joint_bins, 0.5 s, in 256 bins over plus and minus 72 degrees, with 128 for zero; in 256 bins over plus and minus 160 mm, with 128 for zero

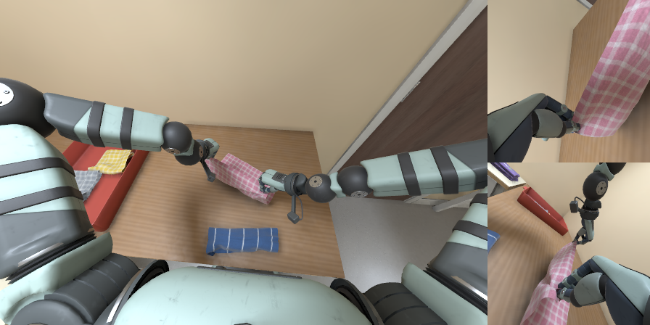R joints 128 37 31 140 -3 22 -71, 373 -37 132, 9 25 -97, 54 80 25, 0, tips 10 31 105, 16 39 104, 4 41 106, -8 36 47. L joints 127 34 50 128 55 29 -39, 484 171 142, 18 33 -93, -88 47 0, 0, tips 14 -37 105, 23 -41 105, 5 -39 105, -8 -36 47. Torso joints 714. Base. Head 5 55. Camera 126 6 637, 57 5 -82, 9 -100 0

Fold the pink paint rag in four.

128 125 129 128 130 125 133 0 128 128 128 128 128 128 128 128 128 128 128 128 129 129 127 131 129 129 129 0 128 128 128 128 128 128 128 128 128 128 128 128 128 128 128 128 128 128
